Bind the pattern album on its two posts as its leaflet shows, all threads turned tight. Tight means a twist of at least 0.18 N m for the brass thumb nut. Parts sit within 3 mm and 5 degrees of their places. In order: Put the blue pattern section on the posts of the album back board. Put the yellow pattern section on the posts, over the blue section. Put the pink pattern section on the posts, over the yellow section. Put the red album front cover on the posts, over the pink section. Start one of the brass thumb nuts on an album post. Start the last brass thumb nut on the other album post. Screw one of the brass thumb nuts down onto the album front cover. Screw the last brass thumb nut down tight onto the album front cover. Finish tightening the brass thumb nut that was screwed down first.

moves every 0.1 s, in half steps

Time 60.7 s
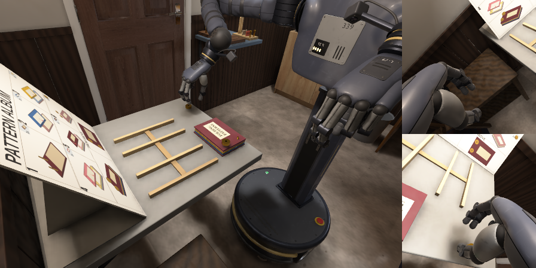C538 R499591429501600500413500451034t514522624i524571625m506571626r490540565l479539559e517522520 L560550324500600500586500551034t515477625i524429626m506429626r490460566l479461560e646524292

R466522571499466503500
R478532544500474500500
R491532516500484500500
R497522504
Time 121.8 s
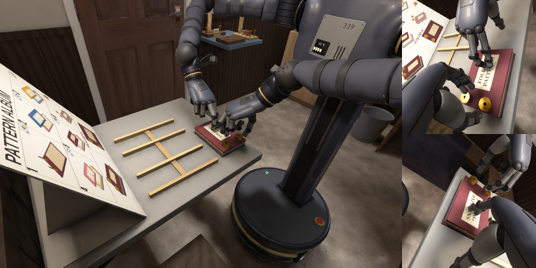C538 R510599407501600495554495416096t515488623i524606624m506606625r490541566l479539560e506520499 L532592379500600500599500483038t516480624i524427626m506427625r490460566l479461559e592519308

L504502507500412500500e442528548
L507504508499418498500e439522556
L508504507499426498500
L508506507499436498500
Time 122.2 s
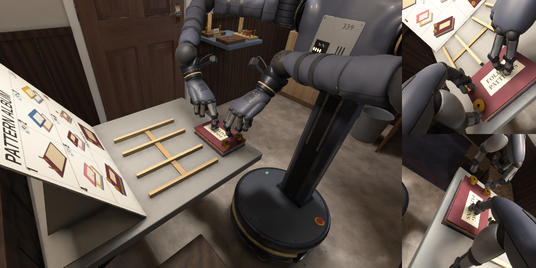C538 R510599408501600495554495416096t515488623i524606624m506607625r490541566l479539560e506520499 L534592381499600501586500551038t516480624i524427626m506427625r490460566l479461559e581525318

Rm499492504 L505510504499450498500
L502512504499464498500
L501514502499480498500
L499516498
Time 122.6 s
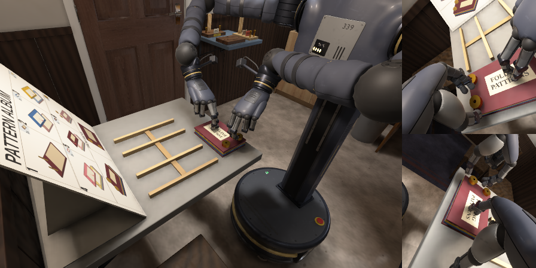C538 R510599408501600495554495416096t515488623i524606624m506607626r490541566l479539560e506520499 L536594382500600500568500573038t516480624i524427626m506427625r490460566l479461559e576531325

L498518496
L496520497e499504503
Rm499492502 L497514499e497498504
Le500500500
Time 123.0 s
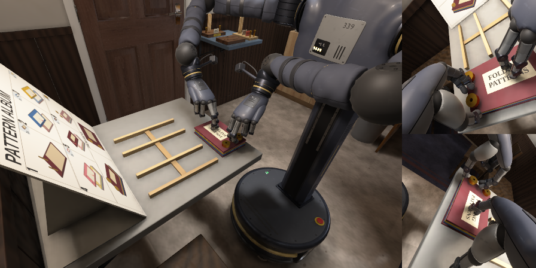C538 R510599408501600495554495416096t515488623i524606624m506606626r490541566l479539560e506520499 L536597382500600500568500573038t516480624i524427626m506427625r490460566l479461559e575531325

hold
hold
Lt499497500i500505500m501503500
L498502496t499489500i500513500m501512500
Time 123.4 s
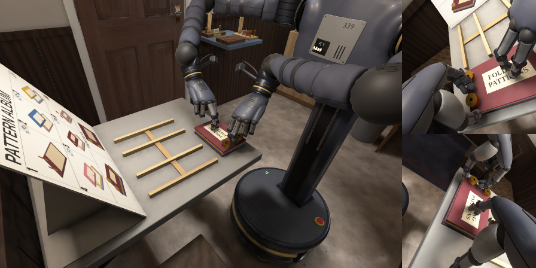C538 R510599408501600495554495416096t515488623i524606624m506606625r490541566l479539560e506520499 L536597382500600500568500573035t515478624i524429626m506428625r490460566l479461559e575532325

Rm500493503 Lt500489500m500512500
L498502496500502500500t500490500i500507500m500505500
Lt500501500i500503499m500501500
L499502498500508500500t501495498i499505498m500502498r500500499l500500499
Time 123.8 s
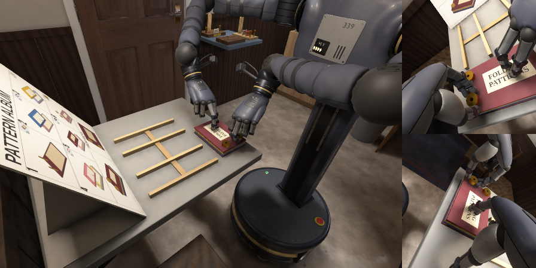C538 R510599408501600495554495416096t515488623i524606624m506607625r490541566l479539560e506520499 L536597382500600500569500572021t515472625i524437626m507436626r490460566l479461559e576532325

L496502497500546500500t501490497i498508498m500506498r500500497l500500497
L496502497502588499500t501488497i498508498e547460440
L499500498502608499500t500491498i499506498m500503499r500500497
Rm499492502 L499502498500610500500t500489497i499506498m500503499r500500497l501499498e565452435
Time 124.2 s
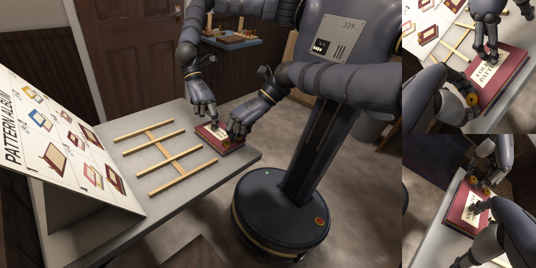C538 R510599408501600495554495416096t515488623i524606624m507606625r490541566l479539560e506520499 L536597382500600500599500516019t516471624i524437626m507437625r490460563l479461556e584525314

L499502498500612500500i499508497m499504498l501499498
L499502498501608497500t500488496m499505498r500500497l501499498e541432471
L499502498502586499500r500500497l500500498
L499502498503564501500t500489497m500506498l500500498
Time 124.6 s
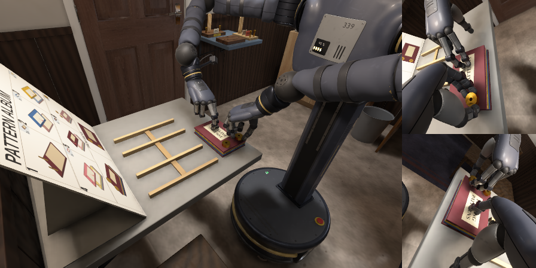C538 R510599408501600495554495416096t515488623i524606624m506607625r490541566l479539560e506520499 L536597382500600499585500448018t515470624i524437626m506437625r490460559l479460554e593512308

Rm499492503 L499502498502556499500r500499497l500500498e479416536
L500502500501552497500
L494500497500538500500e466422559
L494500497500524500500t502489497r499499499l500499499e498500501
